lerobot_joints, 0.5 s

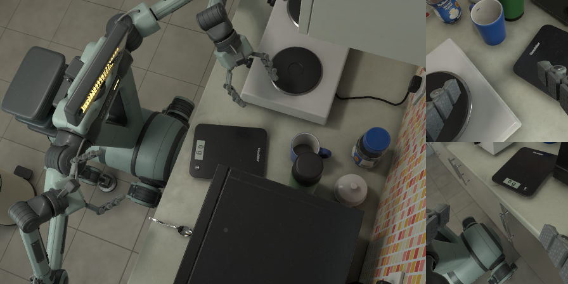R joints 35 69 44 136 -41 98 40, 258 -218 193, 40 72 -57, 67 -65 -36, 116. L joints 97 51 -54 117 -93 91 35, 540 133 167, 60 -33 -73, -50 -86 -3, 104. Torso joints 233. Camera 723 -358 1354, -20 25 -95, 93 35 -11
{"right_j1.pos": 35.0, "right_j2.pos": 69.3, "right_j3.pos": 44.2, "right_j4.pos": 135.9, "right_j5.pos": -40.9, "right_j6.pos": 97.7, "right_j7.pos": 39.8, "right_grip.pos": 100, "left_j1.pos": 97.1, "left_j2.pos": 51.2, "left_j3.pos": -54.2, "left_j4.pos": 117.1, "left_j5.pos": -93.3, "left_j6.pos": 90.9, "left_j7.pos": 35.2, "left_grip.pos": 90, "t1.pos": 233.1}

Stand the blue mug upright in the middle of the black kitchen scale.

{"right_j1.pos": 35.0, "right_j2.pos": 69.4, "right_j3.pos": 44.2, "right_j4.pos": 135.9, "right_j5.pos": -40.7, "right_j6.pos": 97.6, "right_j7.pos": 39.7, "right_grip.pos": 100, "left_j1.pos": 97.3, "left_j2.pos": 36.3, "left_j3.pos": -61.3, "left_j4.pos": 99.9, "left_j5.pos": -103.8, "left_j6.pos": 89.1, "left_j7.pos": 36.5, "left_grip.pos": 90, "t1.pos": 233.1}
